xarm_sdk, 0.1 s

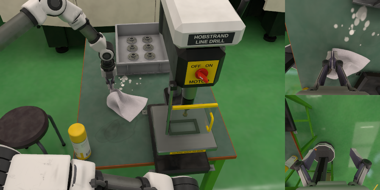R 679 -247 1046, 0 0 -100, 0 -100 0, 96. L 518 530 804, 1 0 -100, 100 10 1, 2. Camera 592 -428 1732, 6 69 -72, 100 -9 0
right.set_servo_cartesian([679.3, -247.5, 1045.6, 179.9, 0.0, -0.1])
right.set_gripper_position(850)
left.set_servo_cartesian([517.5, 530.1, 804.3, 179.7, -0.1, 95.6])
left.set_gripper_position(21)

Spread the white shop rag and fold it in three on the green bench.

right.set_servo_cartesian([679.4, -247.3, 1047.5, 179.9, 0.1, -0.1])
left.set_servo_cartesian([518.2, 530.0, 806.6, 179.7, -0.1, 95.6])
left.set_gripper_position(4)
